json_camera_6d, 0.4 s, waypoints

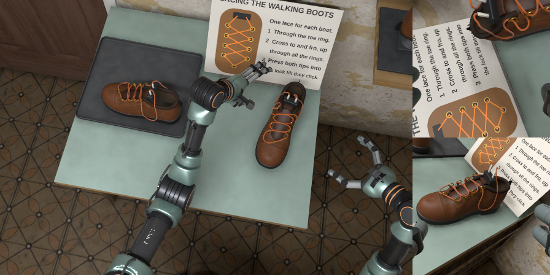R 398 56 1207, -50 -54 68, 67 -73 -9, 106, tips 0 -63 146, 12 60 147, -12 60 147. L 137 -155 1285, 57 -18 80, -48 72 50, 121, tips 0 70 146, 12 -68 147, -12 -69 147. Base. Camera 2144, 1 -36 -93
{"right": {"position": [0.398, 0.056, 1.207], "rotation": [-0.546, -0.410, -0.730, 0.673, -0.734, -0.092], "gripper": 0.106, "thumb": [0.000, -0.063, 0.146], "index": [0.012, 0.060, 0.147], "middle": [-0.012, 0.060, 0.147]}, "left": {"position": [0.137, -0.155, 1.285], "rotation": [0.667, 0.672, -0.322, -0.479, 0.718, 0.505], "gripper": 0.121, "thumb": [0.000, 0.070, 0.146], "index": [0.012, -0.068, 0.147], "middle": [-0.012, -0.069, 0.147]}, "base": [0.000, 0.000, 0.000]}

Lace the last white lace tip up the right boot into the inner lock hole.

{"right": {"position": [0.406, 0.128, 1.162], "rotation": [-0.780, -0.336, -0.527, 0.539, -0.789, -0.295], "gripper": 0.126, "thumb": [0.000, -0.076, 0.145], "index": [0.012, 0.074, 0.146], "middle": [-0.012, 0.074, 0.146]}, "left": {"position": [0.043, -0.137, 1.257], "rotation": [0.724, 0.347, -0.596, -0.108, 0.911, 0.399], "gripper": 0.126, "thumb": [0.000, 0.076, 0.146], "index": [0.012, -0.074, 0.146], "middle": [-0.012, -0.074, 0.147]}, "base": [0.000, 0.000, 0.000]}
